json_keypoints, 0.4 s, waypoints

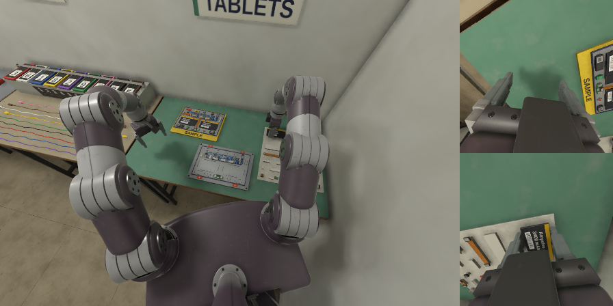R 518 -354 24, 0 0 -100, 90 -43 0, 55. L 546 242 87, 1 0 -100, 50 -87 1, 94. Base. Camera 11 -15 721, 51 -11 -85, -21 -98 0
{"right": {"points": [518.7, -353.8, 144.4, 484.2, -337.6, 24.5, 552.2, -369.9, 24.2]}, "left": {"points": [545.2, 242.5, 207.0, 574.5, 192.7, 87.4, 517.9, 291.6, 86.6]}, "base": [0.0, 0.0, 0.000]}

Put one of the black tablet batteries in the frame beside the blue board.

{"right": {"points": [517.1, -347.4, 162.0, 486.2, -333.0, 42.1, 547.0, -361.8, 41.8]}, "left": {"points": [545.3, 242.5, 206.9, 574.6, 192.7, 87.3, 518.0, 291.6, 86.5]}}
